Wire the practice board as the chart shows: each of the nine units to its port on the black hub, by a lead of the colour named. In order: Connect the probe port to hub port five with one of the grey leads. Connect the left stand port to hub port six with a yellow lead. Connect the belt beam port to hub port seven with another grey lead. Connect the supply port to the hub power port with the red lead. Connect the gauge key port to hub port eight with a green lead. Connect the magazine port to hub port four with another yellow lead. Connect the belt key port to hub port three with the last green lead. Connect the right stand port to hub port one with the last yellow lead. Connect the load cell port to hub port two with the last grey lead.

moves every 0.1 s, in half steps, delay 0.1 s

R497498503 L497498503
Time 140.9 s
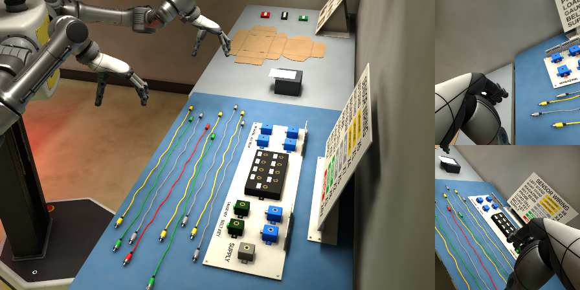C535 R435652527500600500599500513104t509490633i525612635m507613635r489613631e362642464 L497671649500600500401500487104t509510633i525388635m507387635r489387631e428661712

R496494501 L497494503
R496482501e500482500 L498482501e501484498
R499466502e502466499 L498466501e501468498
R497452503e504454501 L496452501e501458498
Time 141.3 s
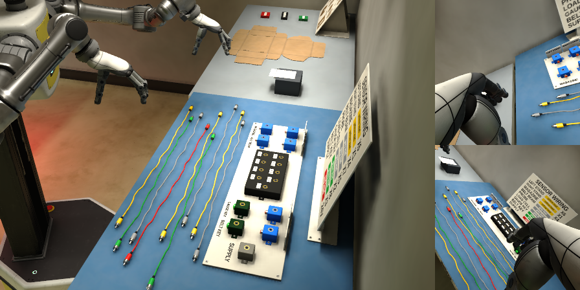C535 R435649527500600500599500513104t509490633i525612635m507613635r489613631e362641464 L498668649500600500401500487104t509510633i525388635m507387635r489387631e428660712

R496450501e502454501 L497450503e501456498
R496452501e502454499 L497452503e501456498
R499458502e500456500 L498458501e501460498
R499464502e500462500 L498464501e501464498
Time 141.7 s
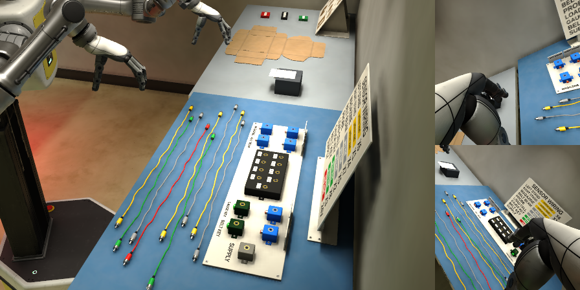C535 R435639527500600500599500513104t509490633i525612635m507613635r489613631e362631464 L497658649500600500401500487104t509510633i525388635m507387635r489387631e429650712

R497464503e500464500 L499466502e499466498
R497458503e500460500 L497460503e499462498
R496456501e500456500 L497456503e499458498
R496460501e500458500 L496460501e499460498
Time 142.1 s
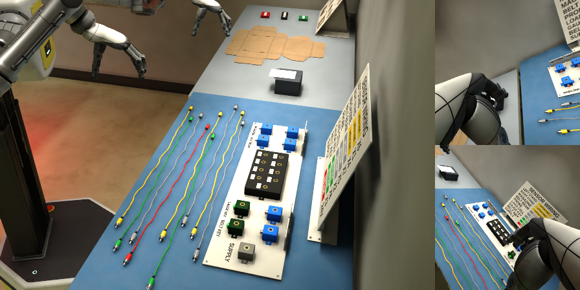C535 R435630527500600500599500513104t509490633i525612635m507613635r489613631e362623464 L498650649500600500401500487104t509510633i525388635m507387635r489387631e429642712

R497470503e498466501 L496470501e498468499
Le499484498
hold
hold
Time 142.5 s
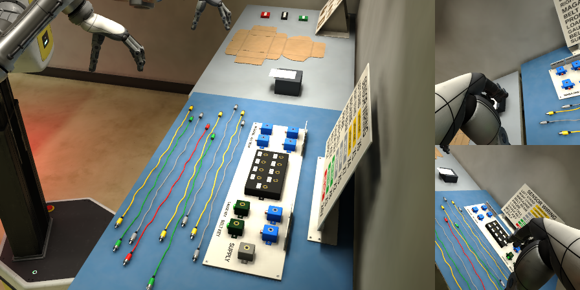C535 R435626527500600500599500513104t509490633i525612635m507613635r489613631e362616464 L497645649500600500401500487104t509510633i525388635m507387635r489387631e428635712

L499494502
hold
hold
B503495492
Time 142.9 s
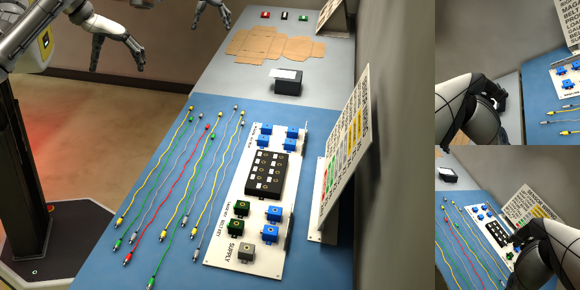C535 R435626527500600500599500513104t509490633i525612635m507613635r489613631e362616464 L498645649500600500401500487104t509510633i525388635m507387635r489387631e428635712

B510484478
R500500494 B517473462
B522463449
B525456439
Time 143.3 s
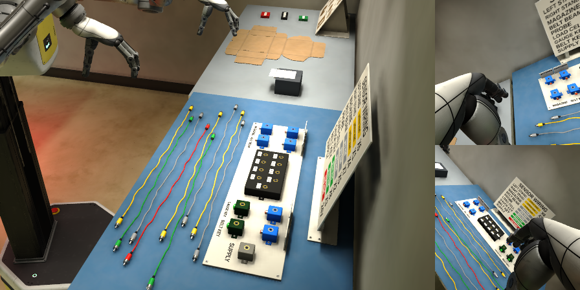C535 R433625512500600499600500505104t509490633i525612635m507613635r489613631e357616456 L505645628500600499400500495104t509510633i525388635m506387635r489387631e439635699

B527452433
B528452432
B526455437
B522461445
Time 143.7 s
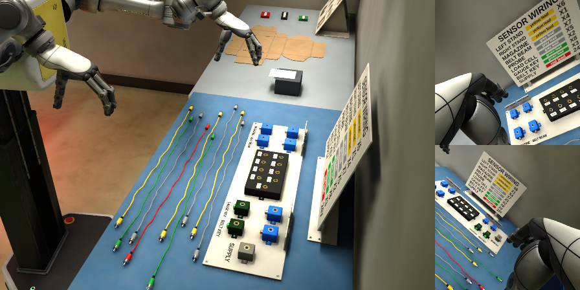C535 R424626471500600501599500485104t509490633i525612635m507613635r489613631e339617435 L518645571500600501401500515104t509510633i525388635m507387635r489387631e466635657

B517470457
B511481473
B505492489
hold
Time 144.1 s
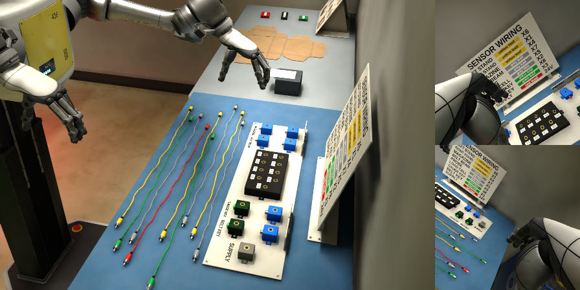C535 R414626450500600501597500474104t509490633i525612635m507613635r489613631e324616422 L519645539500600501403500526104t509510633i525388635m507387635r489387631e479635627

hold
hold
hold
hold
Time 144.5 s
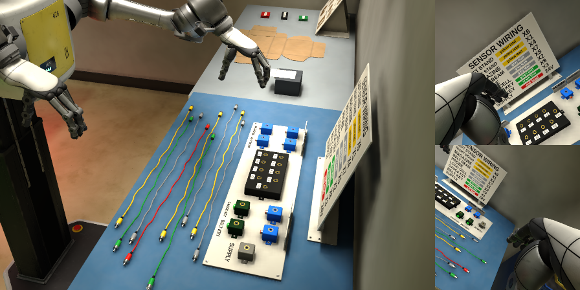C535 R415625453500600500597500474104t509490633i525612635m507613635r489613631e323616422 L519645542500600500403500526104t509510633i525388635m506387635r489387631e480635626

hold
hold
hold
hold
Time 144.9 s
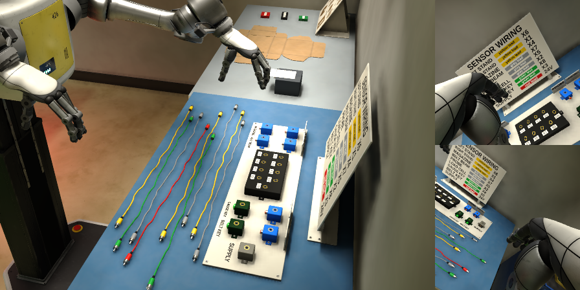C535 R415626452500600500597500474104t509490633i525612635m507613635r489613631e323616422 L519645541500600500403500526104t509510633i525388635m506387635r489387631e480635625

hold
Li498500500m499509500r500503500
Li496500500m499532493r499526500
Li493500500m499557471r499558481
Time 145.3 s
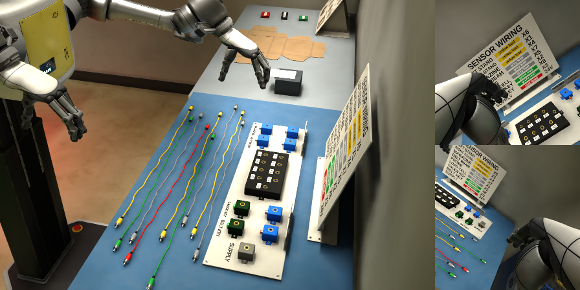C535 R415626452500600500597500474104t509490633i525612635m507613635r489613631e323616422 L519645541500600500403500526104t509510633i524387635m506392635r489389631e480635625

Li493500500m500552453r500564454
Lm502532454r501542447
Lr502514462
Lr501502484
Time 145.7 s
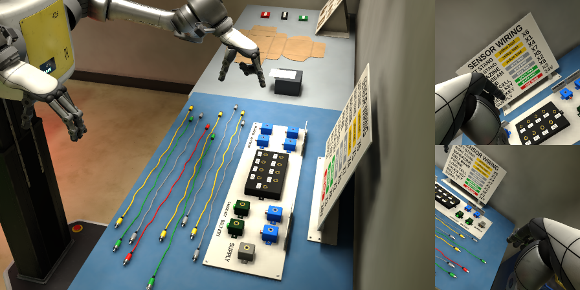C535 R415626452500600500597500474104t509490633i525612635m507613635r489613631e323616422 L519645541500600500403500526074t509510633i516388634m506451586r488457584e480635625

Lm500501497r501501493
Lr500499495
Lm500500499
hold
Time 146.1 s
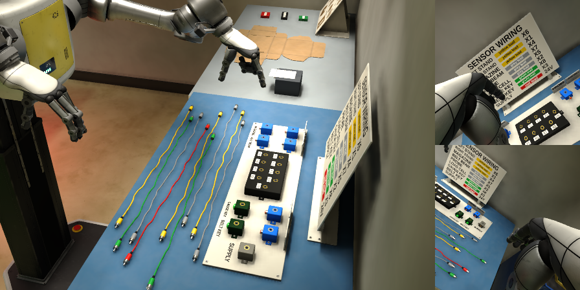C535 R415626452500600500597500474104t509490633i525612635m507613635r489613631e323616422 L519645541500600500403500526074t509510633i516388634m507453581r489457572e480635625

hold
Ri499500500m500496500
Ri497500500m499475496r499483501
Ri494500500m499446477r499454491
Ri493500499m500443458r500433460
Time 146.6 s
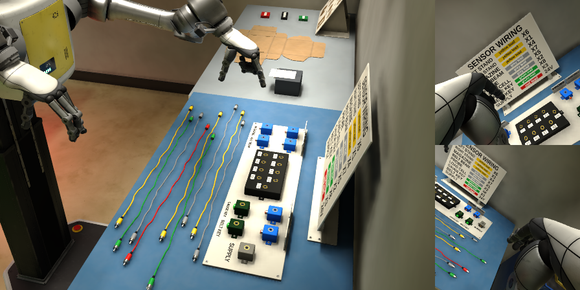C535 R415626452500600500597500474098t509490633i523612635m506597634r488604632e323616422 L519645541500600500403500526074t509510633i516388634m507453581r489456571e480635625

Rm501463453r501449443
Rm501486470r502477451
hold
Rm500498494r501501493
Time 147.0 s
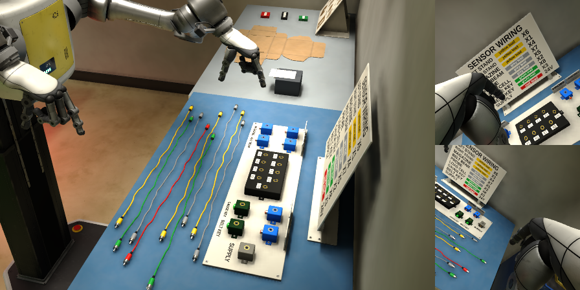C535 R415626452500600500597500474074t509490633i517612634m506548585r489543575e323616422 L519645541500600500403500526074t509510633i516388634m507453581r489456571e480635625

Rr500500498
hold
Rm500500499
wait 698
Re510510497
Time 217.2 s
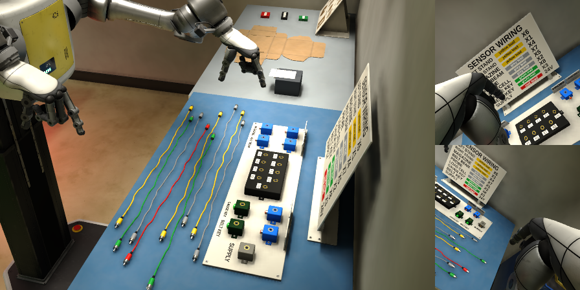C535 R415626452500600500597500474073t509490633i517612634m506547580r489543572e323616422 L519645541500600500403500526074t509510633i516388634m507453581r489456571e480635625

Re519522495
Re521524494
R503504503t501505501i500492502e522518496 L500502508t501495501i500508502
R516514504498500501500t501508501i499488502 L499510521502500499500t501492501i500511502
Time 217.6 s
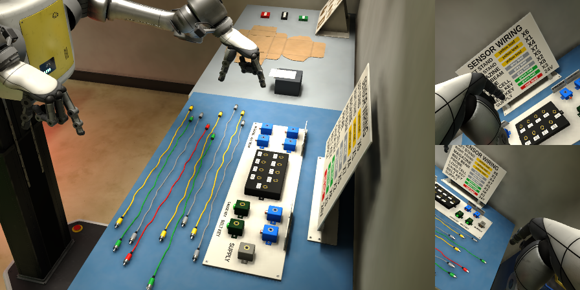C535 R415626452500600500597500474073t509490633i517612634m506547580r489543572e327620421 L519645541500600500403500526074t509510633i516388634m507453581r489456571e480636625

R531528508496500501500t502511500i500486501 L500522537t502489500i500513501
R544542511494500502500t502510500i500488500 L504530551504500499500t502490500i500511500
R556552509494500500500t502510500i500490500 L506538561506500498500t502490500i500510500
R567560509492500500500t502510500i500490500 L506544569508500498500t502490500i500510500
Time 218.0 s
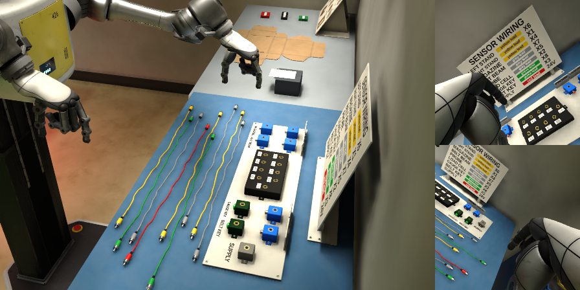C535 R421632452498600498597501474054t511501634i517597636m506547580r489543572e330617420 L520650547500600502403500526055t511499634i516402636m507453581r489456571e479639632

R571566510492500500500t502511500i500490500e552454492 L505550573510500497500t502489500i500510500
R569568510489500499500t502511500i500489500e567492488 L505550573510500497500t502489500i500510500
R571570508489498499500t502511500i500489500e582528488 L505552571512500499500t502489500i500510500
R571570508487498499500t502509500i500489500 L505552571514500498500t502491500i500511500
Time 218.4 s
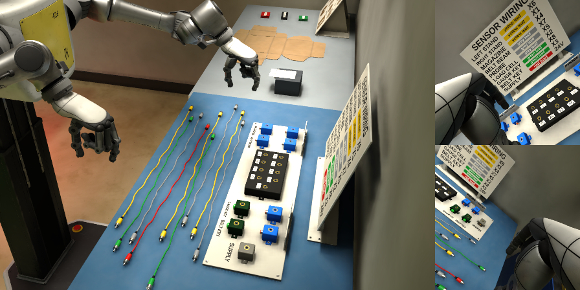C535 R436647453496600491596501474036t513514634i517585636m506547580r489543572e340609419 L522660563503600509403500526037t513486634i516414636m507453581r489456571e475644645

R572570512485500500500t501508500i499489500 L505552571515498496500t501492500i500511499
R570570514484500502500t501507500i499494499 L505552571515498496500t501493500i500506499
R568572515482498503500t501508500i500495499 L504554569515500496500t501492501i500506500e481508545
R568572515480498501500t499500500i501495499 L504556569517500495500t500501500i500502500
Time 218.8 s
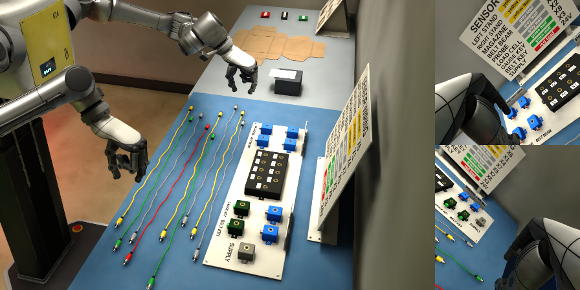C535 R452663454494598481597501474019t514524634i516572636m507547580r489543572e361623418 L523672578505598520403500525020t514476634i516427635m507453580r489456571e471648656

R568574513478498502500t500511497i502484496m500500498r500500498 L504556567521500494500t501489497i502515496m500500498r500500498
R567576511476500504500t500501500i500500501m500501500r500501500 L503558565521500494500t500498500i499501500m499500500r500501500
R565576511476500504500t500503500r500501500e581562540 L505560563523500494500t500496501i499499501m500500501
R564578514474498505500t499498501i499506502m500500501r500500501e578550541 L505562563525498493500t499501500i499497501m500500501r500500501
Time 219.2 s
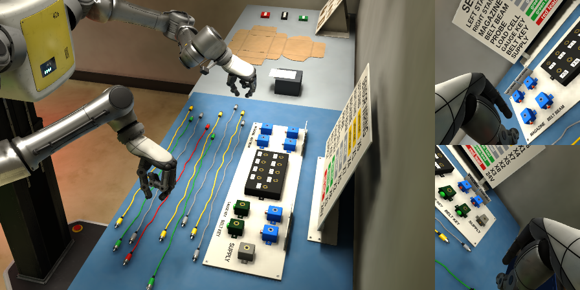C535 R467679455490594467597501475006t516532633i518561633m507547579r489543570e379637424 L525685593509594534403500526007t516468633i518436633m507453579r489456570e466651666

R561582512472498505500t501513497i502487496m500499498r500500498e583518538 L504564559525500493500t501483495i502516495m500500498r500499498
R559584513470498504500t500501501i499501500m500499500r500499500e589494538 L503568557527500493500t500499500i500499500m500500499r500499500
R553582511470498504500e586494543 L502568551527500493500r500500501
R542574509474498505500t499494502e579496545 L500564539525500493500m500500501
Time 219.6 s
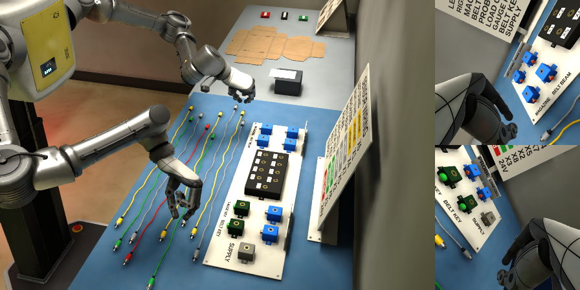C535 R480697457486585449597501475000t517537632i518560633m507547579r489544570e397642432 L527699607513585552403500525000t517460632i518441633m507453579r489456570e462654670

R531566506480498503500e565498542 L500558529521500494500m500500501
R518552504486498502500e548496532 L498546517514500496500
R507536502i500501500e531494521 L498532507508500498500
R501516502498500499500 L496516501
